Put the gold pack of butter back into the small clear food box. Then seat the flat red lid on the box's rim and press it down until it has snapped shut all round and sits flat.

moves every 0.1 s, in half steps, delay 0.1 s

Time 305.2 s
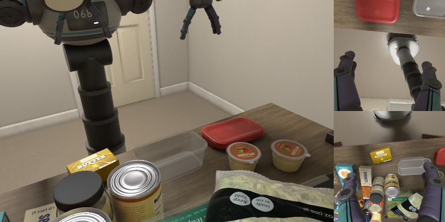C527 R454518377499600500588501548083t500450596i508549597m492549597e406455396 L516524405500600500412500453083t500550596i508451597m492451597e483453440

hold
R500504500 L500504500
R500516500e500516500 L500516500e500516500
R500530500e498532500 L500530500e498532502
R500540502e500542500 L498540500e500542500
R500550502e502544498 L500550500e502544498
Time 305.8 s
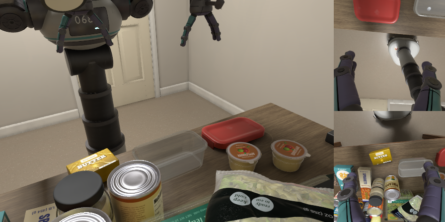C527 R454523377499600500588501548083t500450596i508549597m492549597e406459396 L516529405500600500412500453083t500550596i508451597m492451597e483457440

R498550500e502542498 L500550502e502544498
R500542500e500540500 L500542500e500540500
R500536500e500538502 L500536500e498538500
R500538500e500538500 L500538500e500538500
R500538500e500538500 L500538500e500538500
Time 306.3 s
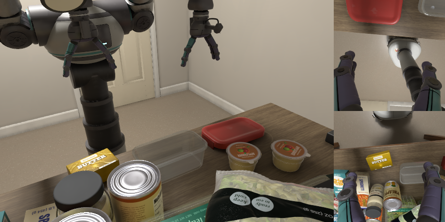C527 R454536377499600500588501548083t500450596i508549597m492549597e407470396 L516542405500600500412500453083t500550596i508451597m492451597e484469440

R500536500e498538500 L500536500e500538502
R500536500e498540500 L500536500e498538502
R500530500e498538502 L498532500e496538502
R500518500e496528504 L500518500e496528504
L500504502
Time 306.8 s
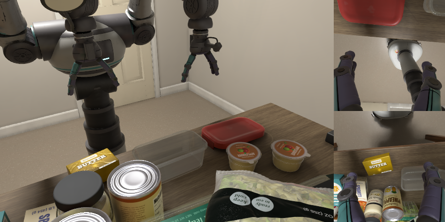C527 R454545377499600500588501548083t500450596i508549597m492549597e407481396 L516551405500600500412500453083t500550596i508451597m492451597e483480440

hold
hold
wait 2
Rt500499499i500501499m500501499
Rt500493496i500507496m500507496
Rt500485491i500516491m500516491
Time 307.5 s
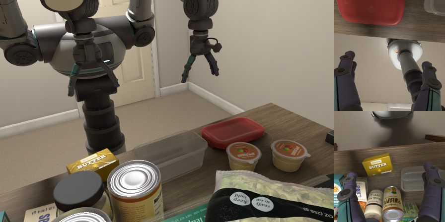C527 R454545377499600500588501548083t500450596i508549596m492549596e406482396 L516551405500600500412500453083t500550596i508451597m492451597e483481441

Rt500480486i500521486m500521486
Rt500483486i500518486m500518486
hold
hold
hold
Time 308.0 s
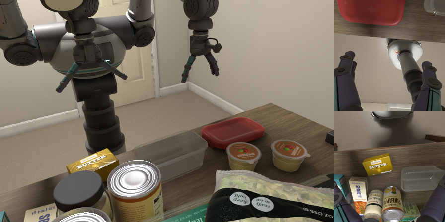C527 R454545377499600500588501548083t500428579i508572581m492572581e406482396 L516551405500600500412500453083t500550596i508451597m492451597e483481441

hold
Lt500501500i500499500m500499500
L500500500t500507497i500493497m500493497
Lt500515491i500485491m500485491
Lt500519485i500480485m500480485
Lt500517486i500483486m500483486
Li500489490m500489490
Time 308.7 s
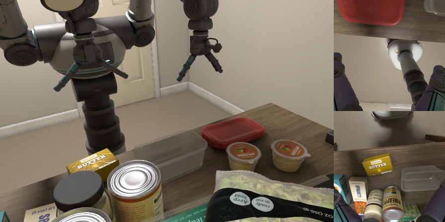C527 R454545377499600500588501548083t500427579i508572580m492572580e406482396 L516552405500600500412500453083t500568584i508432585m492432585e483481440

hold
hold
hold
R495520488493496495500t500503502i500498502m500498502
R490542477485492489500t500504504i500496504m500496504
R485558465479490486500
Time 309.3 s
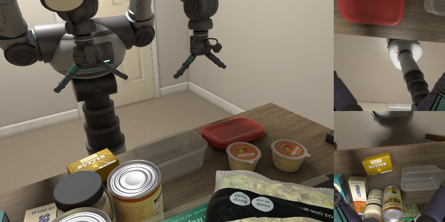C527 R454549375502600496587500550083t500430582i508571582m492571582e406483396 L516552405500600500412500453083t500572579i508427580m492427580e483481440

R484570457472488482500
R484576455470486481500
R484574457472486482500
R487560465479490486500t500501501i500506494m500506494
R490542477485492487500t500502502
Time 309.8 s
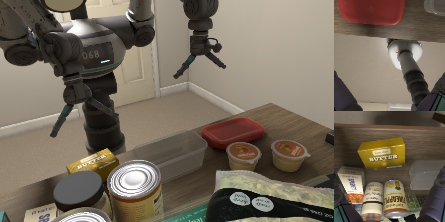C527 R449568363519595474580500560083t500431583i508567586m492567586e411486394 L516552405500600500412500453083t500573579i508427580m492427580e483481440

R495520488491496493500
Rt500501501
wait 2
R500500500
Rt500496496
Rt500505504i500494506m500494506
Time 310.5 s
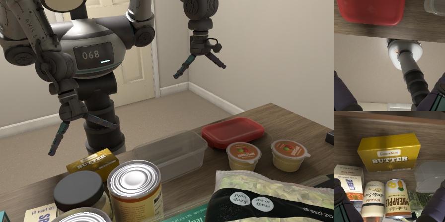C527 R449572361524592469579500561083t500432584i508573580m492573580e414487395 L516552405500600500412500453083t500573579i508427580m492427580e483481440

Rt500498497i500499501m500499501
Rt500501500i500497503m500497503
Rt500500499i500497502m500497502
Rt500503503
Rt500502502i500496502m500496502
Rt500506505i500496503m500496503
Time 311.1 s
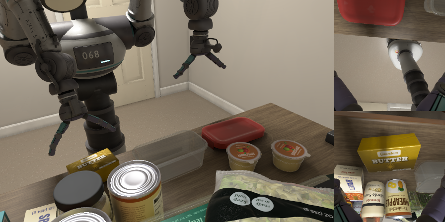C527 R449572361524592469579500561083t500434585i508567585m492567585e414487395 L516552405500600500412500453083t500573579i508427580m492427580e483481440

R502504498t500523512i500484510m500484510
R507524491t500501501i500497502m500497502
R513542487500498500500t500494496i500502498m500502498
R513542487
R509532489498500500500
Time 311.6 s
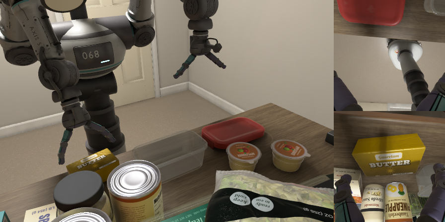C527 R451578359524592470578500562083t500439589i508561589m492561589e420492393 L516552405500600500412500453083t500573579i508427580m492427580e483481440

R507524491
R505520493
R504512496
hold
hold
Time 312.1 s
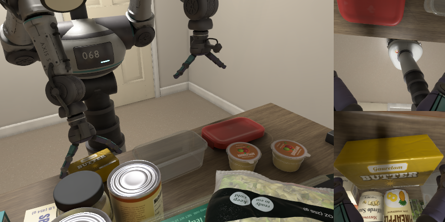C527 R452583357524592469578500562083t500435587i508563588m492563588e423496392 L516552405500600500412500453083t500573579i508427580m492427580e483481440

Rt500499498i500500501m500500501
Rt500502501i500497503m500497503
Rt500504503i500495504m500495504
Rt500505504i500497502m500497502
Rt500505504i500498501m500498501
Rt500504503i500496502m500496502
Rt500505503i500494503m500494503
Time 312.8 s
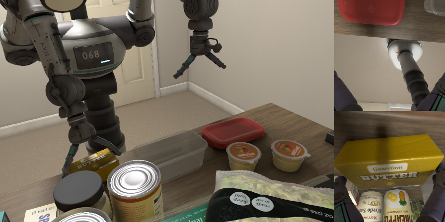C527 R452583357524592469579500562083t500440590i508560591m492560591e423496392 L516552405500600500412500453083t500573579i508427580m492427580e483481440

Rt500506503i500495503m500495503
Rt500505503i500498501m500496502
Rt500499500i500501500m500497503
Rt500502501i500498501m500499501
Rt500509504i500492504m500494503
Rt500517507i500487506m500489504
Rt500517506i500487505m500487504
R500498500t500518506i500486506m500486505
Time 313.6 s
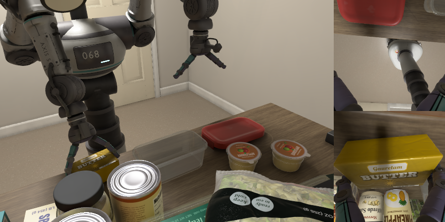C527 R452583357524592469579500562083t500447594i508554594m492553594e423496392 L516552405500600500412500453083t500573579i508427580m492427580e483481440

hold
R500496500i500486505
R500492500
R500488500
R500482502
R500476502
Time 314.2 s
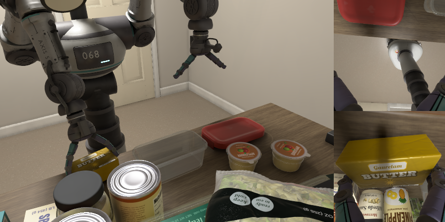C527 R452581357524592469579500562083t500447594i508553594m492553595e421494392 L516552405500600500412500453083t500573579i508427580m492427580e483481440

R498478500
R498488500
hold
hold
R504472502 L506504497500512500500t500498502i500502502m500502502
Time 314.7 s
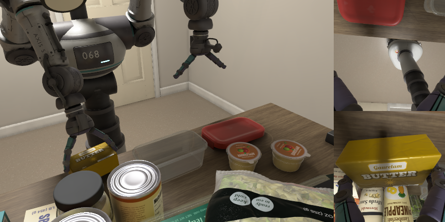C527 R452578357524592469579500562083t500447594i508553594m492553595e419493392 L516552405500600500412500453083t500573579i508427580m492427580e483481440

R508446501 L515510493498528500500t500496504i500505504m500505504
R524430502500502500500 L523516490498540500500t500495504i500505504m500505504
R547430506500504500500 L527518487498546500500t500496504i500505504m500505504
R571454507500508500500 L529518485498550500500t500497503i500503502m500503502
R589480510500512500500 L529520485498550500500t500500501i500501501m500501501
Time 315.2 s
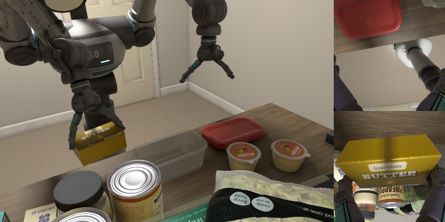C527 R460564357523592468580500560083t500447594i508553594m492553595e413488393 L521555402499600499401499483083t500568584i508434586m492434586e490483440

R597494511502512500500 L529520487498550500500t500492506i500508505m500508505
R598498513502512500500 L527520487498550500500t500502498i500501501m500501501
R595502511500512498500e563560504 L527520487498550500500t500501499
R589504510500510498500e554570497 L527522487498550500500t500502498
R569506508500506498500e542566494 L525524488498550500500i500499499m500499499
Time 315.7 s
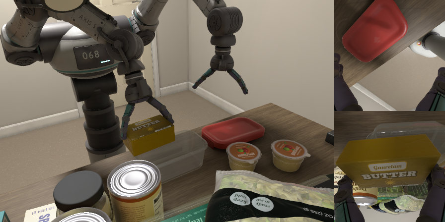C527 R486563361520592467586500551083t500447594i508553594m492553595e429499395 L529561398498600498405499531083t500567585i508437588m492437588e501490439

R547506504498504498500e530552499 L523526488498550500500
R522502502 L521528490498550500500t500496503i500503502m500503502
R506498501500500500500 L521530490498550502500t500481511i500515508m500515508
R500496500500500500500 L519534490498550502500t500499501i500499499m500499499
R500498500 L517534492498548500500
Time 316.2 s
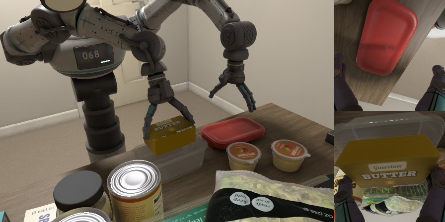C527 R495565362519592466588500548083t500447594i508553594m492553595e436511395 L536570395495600497434499575083t500556592i508444592m492444592e511501437

L514528495498540500500
L510520495498528500500
L504510498498514500500
L500502500
hold
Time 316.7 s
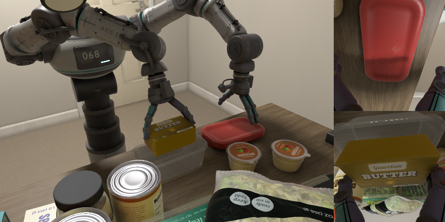C527 R495565362519592466588500548083t500447594i508553594m492553595e436511395 L538575394495600497452500588083t500564587i508436587m492436587e513506436

hold
R498528500e501516490 L498524500
R498558500e500536480 L496548498
R500566500e504544482 L496550498502502498500
R498560500e505540487 L496538500
R498542500e503530492 L498528500500500500500
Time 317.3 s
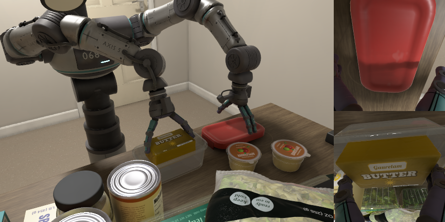C527 R495575361519592466588500548083t500447594i508553594m492553595e436517392 L538583394495600498453500588083t500564587i508436587m492436587e514511434

R500526500 L498522500
R500512502 L498514500
hold
hold
L500498500
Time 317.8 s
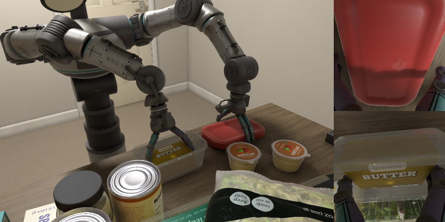C527 R495582362519592466588500548083t500446594i508553594m492553595e437522391 L537588394495600498453500588083t500564587i508436587m492436587e514514433

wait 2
R500500500t500508504i500494503m500494503 Lt500498502i500503503m500503503
Rt500500499i500500501m500500501 Lt500496503i500505504m500505504
Ri500501500m500501500 Lt500497502
Rt500500499 Lt500498501i500505503m500505503
Ri500499500m500500499 Lt500496503i500506504m500506504
Rt500499500i500500499m500500499 Lt500495503i500506503m500506503
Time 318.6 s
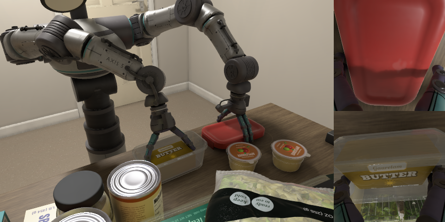C527 R495582362519592466588500548083t500444592i508556593m492555594e437522391 L537588394495600498453500588083t500560590i508442592m492442592e514514433

Rt500495498i500504497m500504497 Lt500495503i500505503m500505503
Rt500491494i500509493m500509493 Lt500494504i500505503m500505503
Rt500492494i500510493 Lt500501500i500502501m500502501
Rt500495496i500506496m500506496 Lt500495503i500504502m500504502
Rt500499499i500501499 Lt500487505i500509503m500509503
